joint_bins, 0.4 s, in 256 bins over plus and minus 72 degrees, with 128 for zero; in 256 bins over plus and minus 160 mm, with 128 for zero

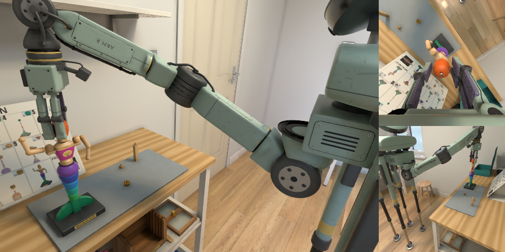R joints -1 116 -76 55 -75 115 -161, 725 309 282, 0 0 -100, -69 73 0, 44. Torso joints 601. Base. Camera 214 548 498, 48 -79 -39, -84 -54 5

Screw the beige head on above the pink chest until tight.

128 128 128 128 128 128 128 51 128 128 128 128
